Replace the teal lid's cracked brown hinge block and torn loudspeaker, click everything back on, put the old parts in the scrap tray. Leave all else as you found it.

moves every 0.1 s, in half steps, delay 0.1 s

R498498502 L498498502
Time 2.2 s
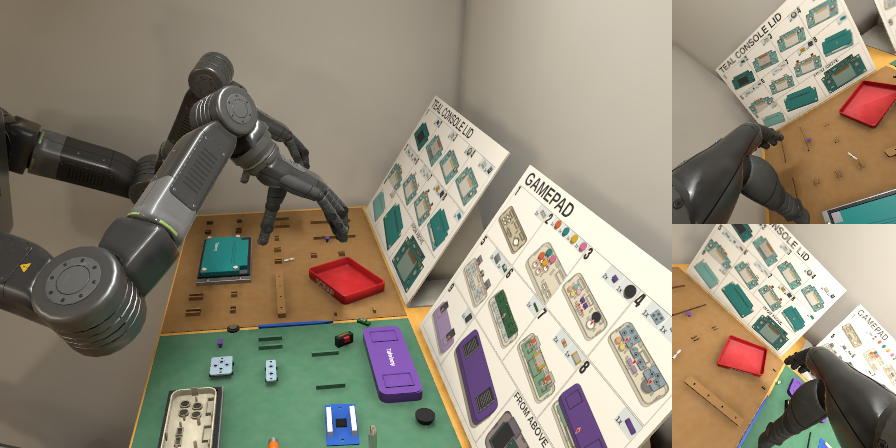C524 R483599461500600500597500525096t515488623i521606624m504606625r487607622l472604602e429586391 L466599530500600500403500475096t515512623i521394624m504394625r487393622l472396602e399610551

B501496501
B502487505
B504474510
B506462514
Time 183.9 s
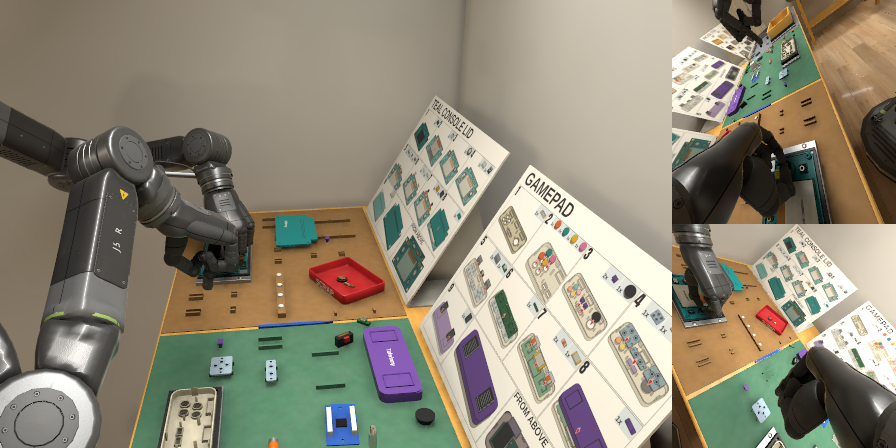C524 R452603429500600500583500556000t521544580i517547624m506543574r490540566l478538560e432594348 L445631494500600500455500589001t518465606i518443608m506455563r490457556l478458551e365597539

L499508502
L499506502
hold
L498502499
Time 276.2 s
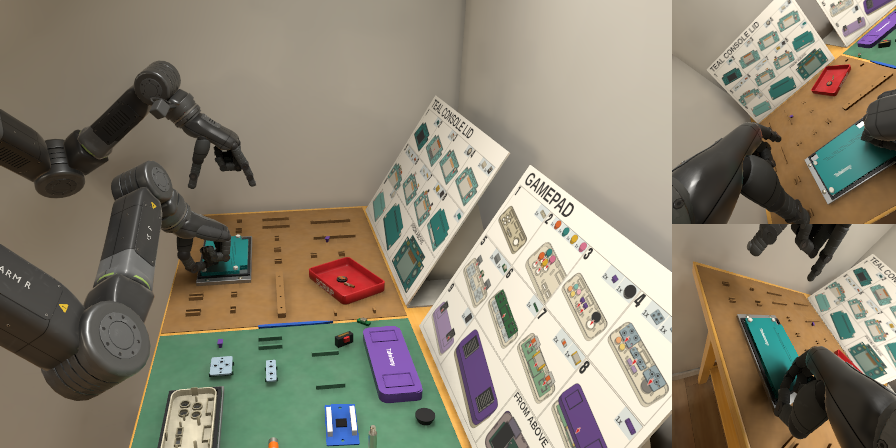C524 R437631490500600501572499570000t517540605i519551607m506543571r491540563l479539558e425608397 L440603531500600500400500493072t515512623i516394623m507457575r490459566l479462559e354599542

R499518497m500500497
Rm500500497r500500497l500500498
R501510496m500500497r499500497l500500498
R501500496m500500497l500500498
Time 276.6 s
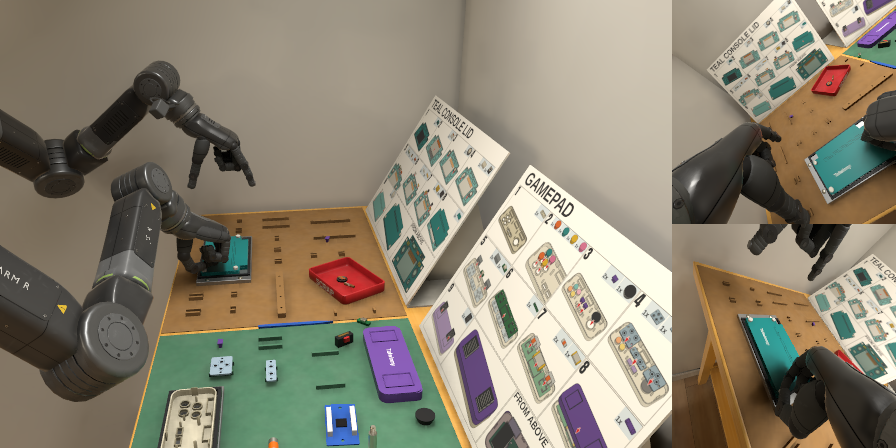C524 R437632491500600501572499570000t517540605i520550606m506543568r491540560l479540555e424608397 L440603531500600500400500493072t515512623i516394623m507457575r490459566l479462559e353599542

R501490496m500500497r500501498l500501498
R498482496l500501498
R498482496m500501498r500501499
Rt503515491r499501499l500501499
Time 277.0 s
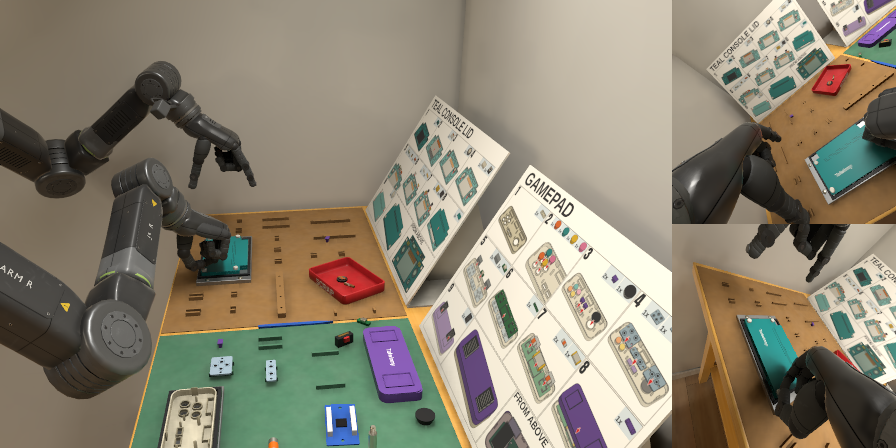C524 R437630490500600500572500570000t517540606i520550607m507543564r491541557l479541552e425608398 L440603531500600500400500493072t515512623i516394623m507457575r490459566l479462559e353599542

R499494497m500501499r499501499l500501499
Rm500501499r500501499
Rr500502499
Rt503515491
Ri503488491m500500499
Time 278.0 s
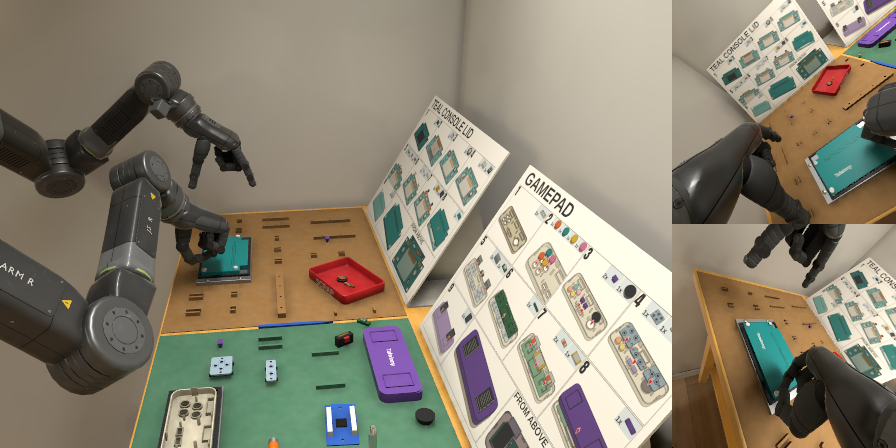C524 R437626490500600501572500570000t517540606i520551608m507546560r490544554l478543549e425607399 L440603531500600500400500493072t515512623i516394623m507457575r490459566l479462559e354599542

R495418479t493453517i496547517m500499509r500496510l501498507e534466511
R489412466t498456509i497545507m500499511r500498510l501498507e553446500
R485420454m500500508e563438485
R482438447t502488498i500511497r500500502e561438474
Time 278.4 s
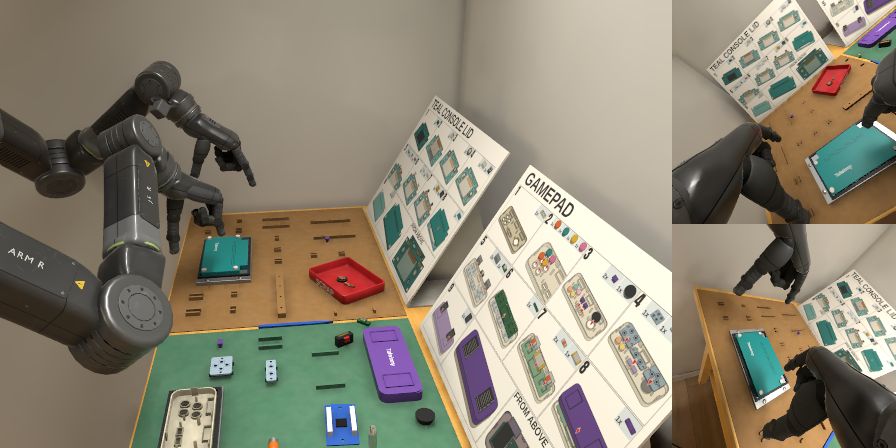C524 R435610486500600501572499570062t514494624i515599626m507544571r490540564l479540556e432601400 L440603531500600500400500493072t515512623i516394623m507457575r490459566l479462559e354599542

R484460446r500500501l500500502e548450467
R485474451e537458467
R487488462e525470473
R491494474t500501500e517478482
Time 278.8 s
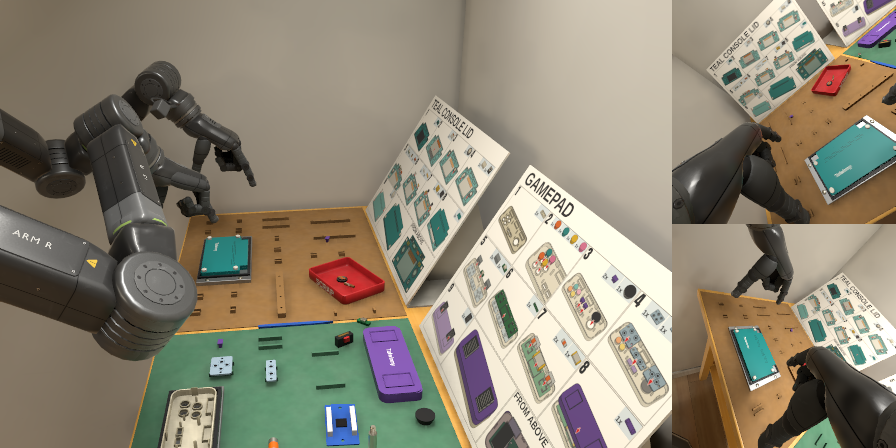C524 R433603477500600501572499570072t515487623i516606624m507544574r490540566l478540558e442590394 L440603531500600500400500493072t515512623i516394623m507457575r490459566l479462559e354599542

R494496487l500499501e508486491
R497498493
hold
hold
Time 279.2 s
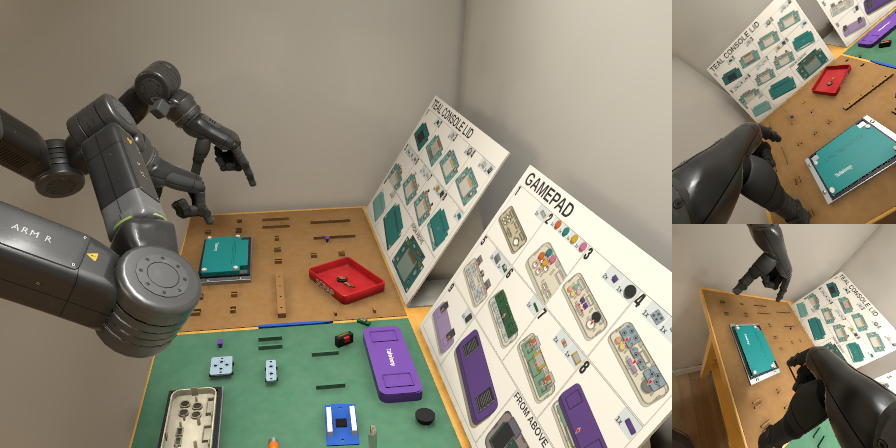C524 R432603475500600501572500570071t515488623i516606624m507544574r490540566l478539559e444587391 L440603531500600500400500493072t515512623i516394623m507457575r490459566l479462559e353599542

hold
hold
hold
hold
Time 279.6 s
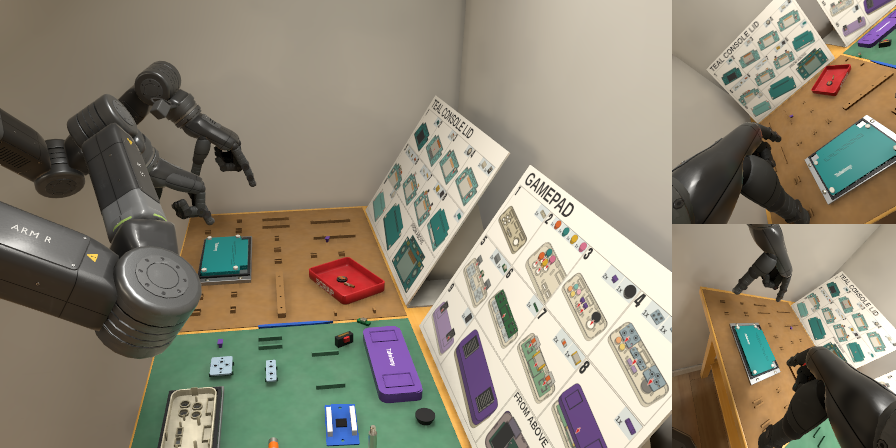C524 R432603474500600500572500570071t515488623i516606624m507544574r490540566l478539559e444587391 L440603531500600500400500493072t515512623i516394623m507457575r490459566l479462559e353599542

hold
hold
hold
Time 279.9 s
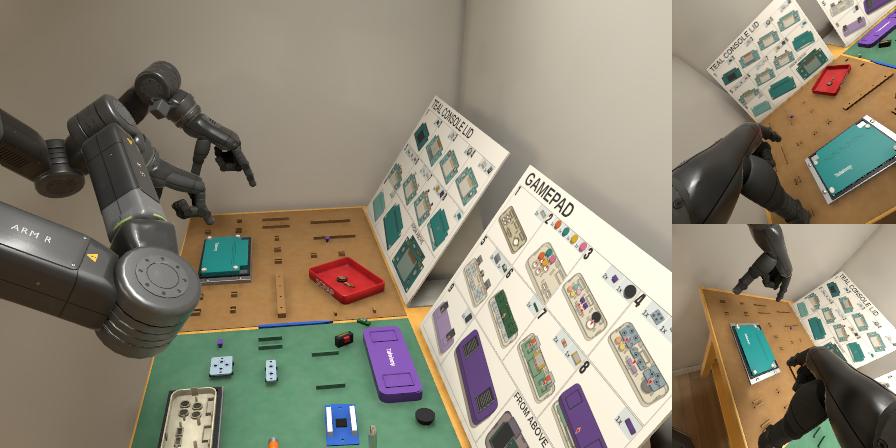C524 R432603475500600500572500570071t515488623i516606624m507544574r490540566l478539559e444587391 L440603531500600500400500493072t515512623i516394623m507457575r490459566l479462559e353599542

hold
hold
hold
hold
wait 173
done
